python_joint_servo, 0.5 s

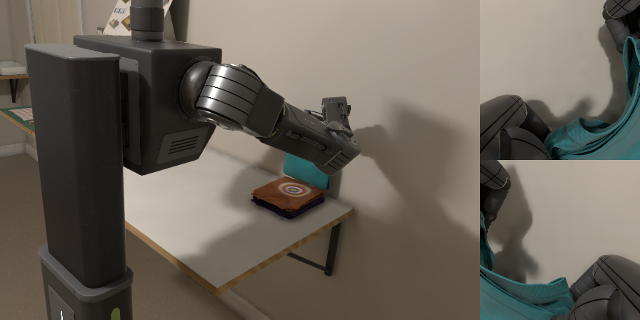R joints 61 18 -54 64 44 -49 23, 715 -68 992, 17 20 -97, 94 27 22, 0, tips 12 32 106, 13 47 107, 5 38 53, -8 36 47, -18 35 43. L joints 61 17 -54 64 42 -49 24, 714 61 986, 17 -20 -96, -94 27 -22, 0, tips 13 -30 106, 14 -44 106, 5 -38 53, -9 -36 47, -18 -35 43. Torso joints 782. Base. Camera -430 -675 1385, 71 61 -35, 67 -74 7
right.servo_j([1.067, 0.317, -0.938, 1.122, 0.761, -0.863, 0.402])
right.gripper.move(0.000)
right.move_thumb(0.012, 0.032, 0.106)
right.move_index(0.013, 0.047, 0.107)
right.move_middle(0.005, 0.038, 0.053)
right.move_ring(-0.008, 0.036, 0.047)
right.move_little(-0.018, 0.035, 0.043)
left.servo_j([1.056, 0.303, -0.940, 1.116, 0.737, -0.852, 0.419])
left.gripper.move(0.000)
left.move_thumb(0.013, -0.030, 0.106)
left.move_index(0.014, -0.044, 0.106)
left.move_middle(0.005, -0.038, 0.053)
left.move_ring(-0.009, -0.036, 0.047)
left.move_little(-0.018, -0.035, 0.043)
torso.move(0.782)
base.move(0.000, 0.000, 0.000)

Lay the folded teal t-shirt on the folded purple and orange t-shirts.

right.servo_j([0.999, 0.351, -0.933, 1.200, 0.690, -0.806, 0.454])
right.move_thumb(0.017, 0.067, 0.090)
right.move_index(0.020, 0.016, 0.090)
right.move_ring(-0.009, 0.036, 0.047)
left.servo_j([0.995, 0.331, -0.940, 1.185, 0.664, -0.802, 0.468])
left.move_thumb(0.016, -0.063, 0.090)
left.move_index(0.020, -0.015, 0.089)
left.move_ring(-0.009, -0.036, 0.046)
left.move_little(-0.018, -0.034, 0.044)
